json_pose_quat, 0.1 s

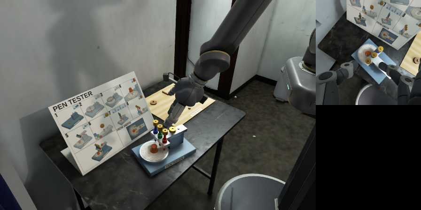R 543 209 235, 47 4 -88, 8 -100 0, 53, tips 0 -39 176, 30 124 157, 0 37 178, -30 122 160. Base. Camera 368 853 745, 27 -78 -57, -95 -32 -1
{"arm": {"position": [0.543, 0.209, 0.235], "rotation": [0.011, -0.970, -0.039, -0.242], "gripper": 0.053, "thumb": [0.000, -0.039, 0.176], "index": [0.030, 0.124, 0.157], "middle": [0.000, 0.037, 0.178], "ring": [-0.030, 0.122, 0.160]}, "base": [0.000, 0.000, 0.000]}

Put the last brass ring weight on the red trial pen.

{"arm": {"position": [0.516, 0.207, 0.267], "rotation": [0.010, -0.970, -0.038, -0.241], "gripper": 0.060, "thumb": [0.000, -0.043, 0.176], "index": [0.030, 0.124, 0.158], "middle": [0.000, 0.040, 0.178], "ring": [-0.030, 0.125, 0.157]}}
